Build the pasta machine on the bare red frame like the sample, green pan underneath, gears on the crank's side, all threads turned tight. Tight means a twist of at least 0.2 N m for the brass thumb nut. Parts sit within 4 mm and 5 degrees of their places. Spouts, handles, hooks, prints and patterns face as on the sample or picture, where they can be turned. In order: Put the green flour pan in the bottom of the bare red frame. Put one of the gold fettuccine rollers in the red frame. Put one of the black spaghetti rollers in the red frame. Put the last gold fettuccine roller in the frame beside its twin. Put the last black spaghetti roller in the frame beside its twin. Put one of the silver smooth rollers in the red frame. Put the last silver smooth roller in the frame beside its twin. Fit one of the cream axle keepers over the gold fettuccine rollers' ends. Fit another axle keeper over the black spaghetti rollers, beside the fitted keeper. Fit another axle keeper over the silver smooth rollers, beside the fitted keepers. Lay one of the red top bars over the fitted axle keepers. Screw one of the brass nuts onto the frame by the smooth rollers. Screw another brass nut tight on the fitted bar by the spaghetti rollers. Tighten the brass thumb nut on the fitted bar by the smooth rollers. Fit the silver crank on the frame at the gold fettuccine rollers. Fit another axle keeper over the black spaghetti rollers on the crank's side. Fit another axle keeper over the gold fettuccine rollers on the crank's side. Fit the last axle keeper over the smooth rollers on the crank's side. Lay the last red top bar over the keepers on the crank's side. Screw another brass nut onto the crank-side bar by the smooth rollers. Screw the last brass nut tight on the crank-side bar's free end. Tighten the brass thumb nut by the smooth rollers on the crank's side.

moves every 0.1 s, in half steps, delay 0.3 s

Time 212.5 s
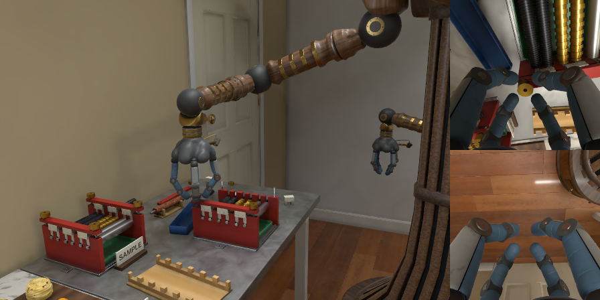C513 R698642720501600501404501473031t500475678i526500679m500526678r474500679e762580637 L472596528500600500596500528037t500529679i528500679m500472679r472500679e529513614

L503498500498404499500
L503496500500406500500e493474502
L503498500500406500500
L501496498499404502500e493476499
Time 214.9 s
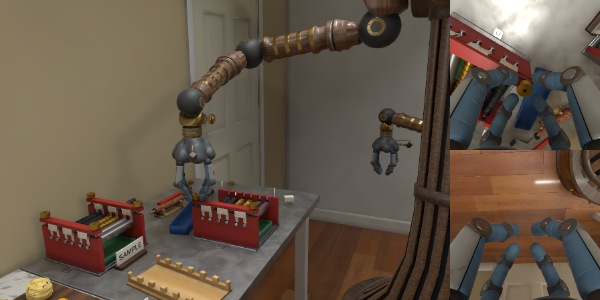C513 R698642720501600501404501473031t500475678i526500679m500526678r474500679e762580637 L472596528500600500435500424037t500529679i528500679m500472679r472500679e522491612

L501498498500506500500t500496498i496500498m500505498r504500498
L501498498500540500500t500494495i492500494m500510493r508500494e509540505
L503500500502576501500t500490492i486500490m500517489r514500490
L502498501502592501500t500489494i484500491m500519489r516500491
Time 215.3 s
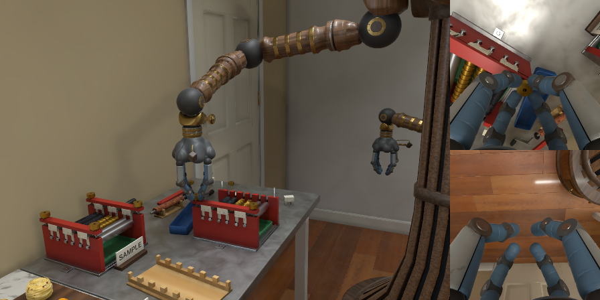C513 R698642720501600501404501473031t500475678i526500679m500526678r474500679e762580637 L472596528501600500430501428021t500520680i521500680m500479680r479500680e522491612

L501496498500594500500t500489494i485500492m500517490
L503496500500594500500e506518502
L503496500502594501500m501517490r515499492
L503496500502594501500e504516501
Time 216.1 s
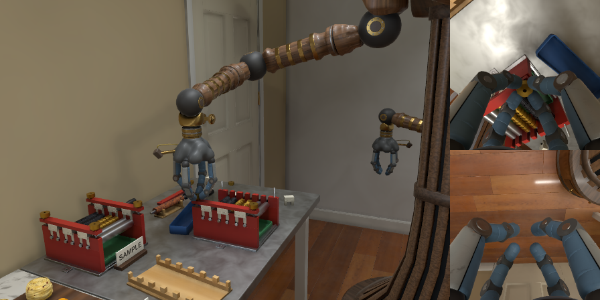C513 R698642720501600501404501473031t500475678i526500679m500526678r474500679e762580637 L472596528501600500414500550019t500519678i520500678m500480678r480500678e526504614

L501494498502594501500
L501496498502592501500e507522498
L501496498500594500500
L501494498500596500500
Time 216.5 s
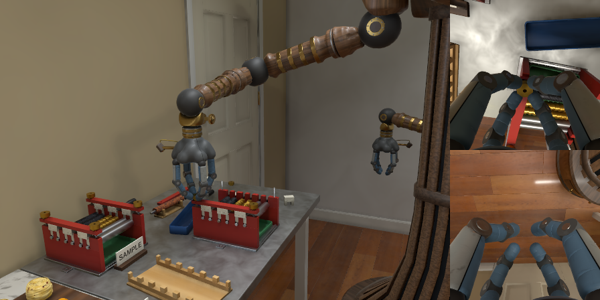C513 R698642720501600501404501473031t500475678i526500679m500526678r474500679e762580637 L472596528501600500469500595019t500519678i519500678m500480679r480500678e527509614

L501494498502596501500e508526496
L501496498502598501500i487501492m502517490r515498491
L501494498502598501500e511528496
L501494498500592500500
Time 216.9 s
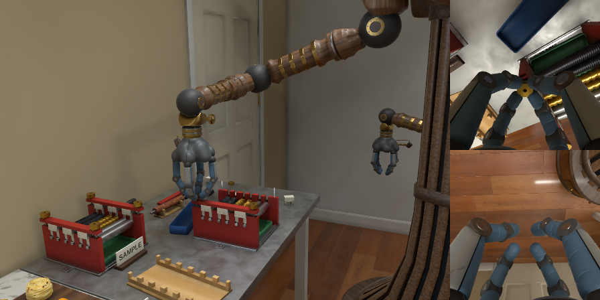C513 R698642720501600501404501473031t500475678i526500679m500526678r474500679e762580637 L472596528501600500540499592019t500519678i519500678m499480678r480500678e530515614

L501494498500586500500e511524496
L501494498500586503500e504510498
L501494498502590501500e504510498
L500494500502596501500
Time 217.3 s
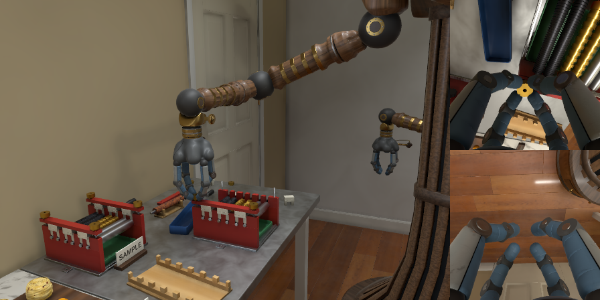C513 R698642720501600501404501473031t500475678i526500679m500526678r474500679e762580637 L472596528501600500590499543019t500519678i520501677m501480678r481500677e532522612

L500494500502598501500e515532491
L501494498499598502500i486499493m500516491r513499493
L501494498499598502500e516534490
L500494500502598501500
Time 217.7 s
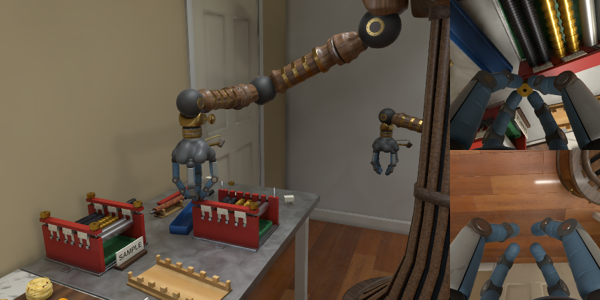C513 R698642720501600501404501473031t500475678i526500679m500526678r474500679e762580637 L472596528501600501596499473019t500519678i520501678m501480678r481500677e534527611

L503494500502598501500e514534483
L503494500502600501500
L501494498502602501500e517538478
L501494498502604501500
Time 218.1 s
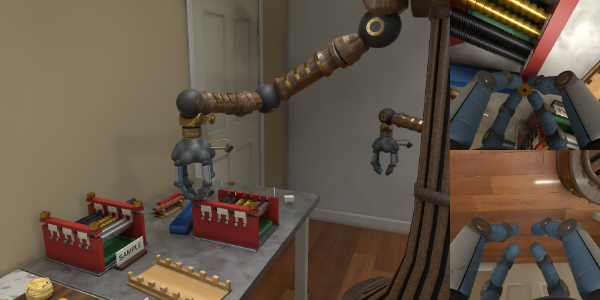C513 R698642720501600501404501473031t500475678i526500679m500526678r474500679e762580637 L472596528501600500551500414019t500519678i520501678m501480678r481500677e538535608

L503494500502584501500e514528483
L503494500502542501500
hold
hold
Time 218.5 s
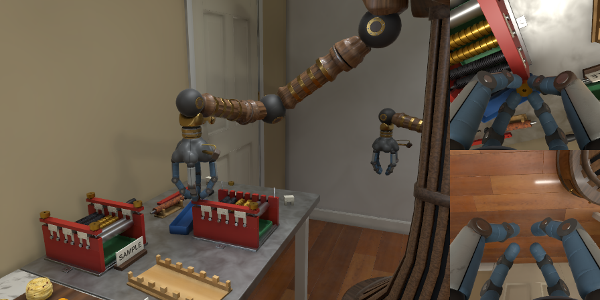C513 R698642720501600501404501473031t500475678i526500679m500526678r474500679e762580637 L472596528501600500480500402019t500519678i520500678m501480678r481500677e541543603

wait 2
L503492500
L503490500
hold
L503490500499500502500
hold
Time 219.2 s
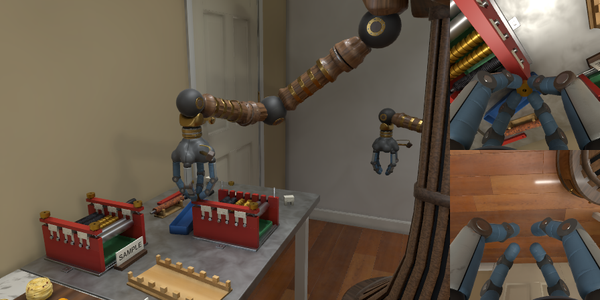C513 R698642720501600501404501473031t500475678i526500679m500526678r474500679e762580637 L472596528501600501476501403019t500519678i520500678m501480678r481500678e541543602

hold
L503496500
hold
hold
L503496500
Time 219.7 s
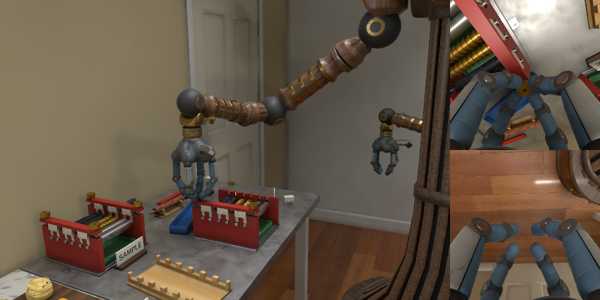C513 R698642720501600501404501473031t500475678i526500679m500526678r474500679e762580637 L472596528500600500476500403019t500519678i520500678m501480678r481500678e542544603

Lt500492496i489499495m500512494r509500496
L503492500t500498499i497500499m500504499r503500499
L503490500500490500500t500501500i501500500m500499500r499500500
L503492500500452500500t500501500i501500500
L503492500500416500500t500502499i502500499m500499499r498500499e481464521
L503496500500400500500t500502499i502500499m500498499r498500499e477456525
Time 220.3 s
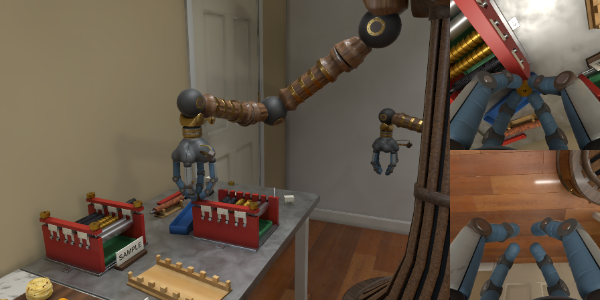C513 R698642720501600501404501473031t500475678i526500679m500526678r474500679e762580637 L472596528500600500477500403021t500520679i521501679m501479679r480500678e542543603

L503498500500398500500t500506500i506499500m499494500r494500500
L503498500500400500500t500506501e482460519
L503496500498400499500
L503496500498402499500r498501501e485462516
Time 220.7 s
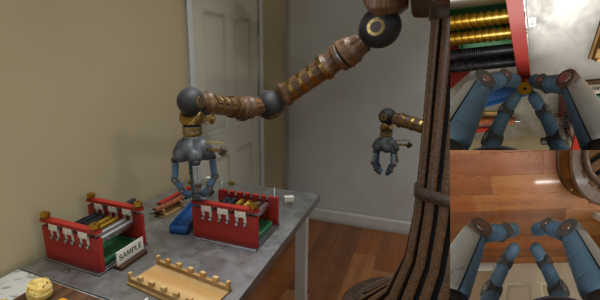C513 R698642720501600501404501473031t500475678i526500679m500526678r474500679e762580637 L472595528500600501539500408026t500523678i523501678m501477678r478499677e538535608

L503498500500404500500
L502498501500402500500e484464513
L503498500498402499500
L501496498498402499500e485464509
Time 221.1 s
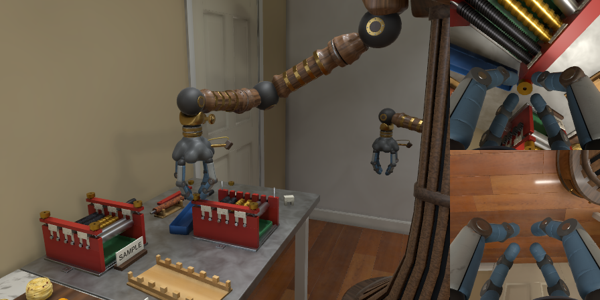C513 R698642720501600501404501473031t500475678i526500679m500526678r474500679e762580637 L472595528500600500592500460037t500528679i528500679m500472679r472500678e534527611

L501496498500402500500
L503496500500402500500e488468506
L503496500500404500500
L503496500500404500500e489466507
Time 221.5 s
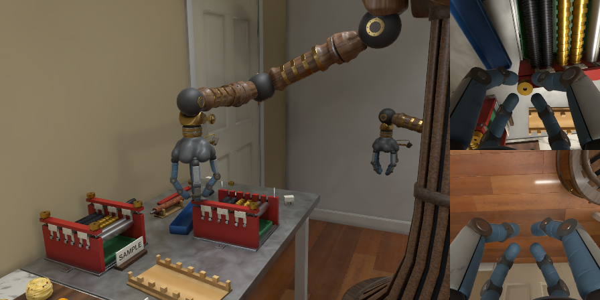C513 R698642720501600501404501473031t500475678i526500679m500526678r474500679e762580637 L472595528501600500594499535037t500528679i528500679m500472679r472500679e531519613

L503498500500404500500
L503496500500406500500
L503498500498406499500e492472504
L501498498498406499500
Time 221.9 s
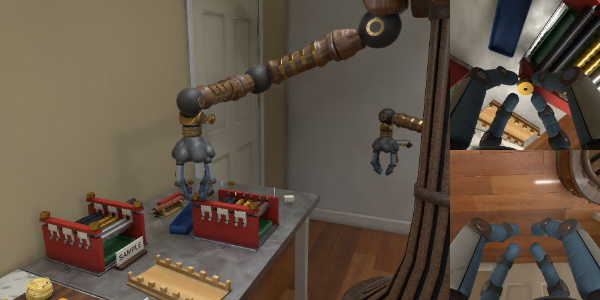C513 R698642720501600501404501473031t500475678i526500679m500526678r474500679e762580637 L472595528500600501545499589037t500528679i528500679m500472679r472500679e528512614

L503496500500406500500
L503496500499406502500e493476502
L503498500499408502500
L503498500500408500500
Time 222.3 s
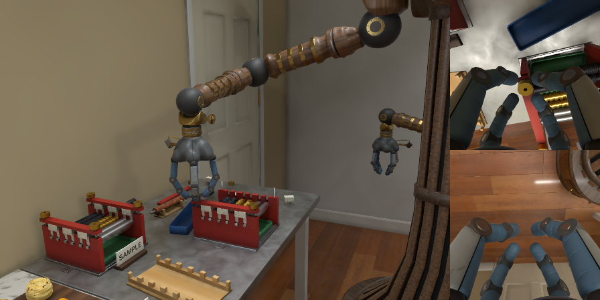C513 R698642720501600501404501473031t500475678i526500679m500526678r474500679e762580637 L472595528501600501466500594037t500528679i528500679m500472679r472500679e526507614

L503498500500406500500e493478499
L502496501500406500500
L503496500498408499500e496480502
L503496500498408499500
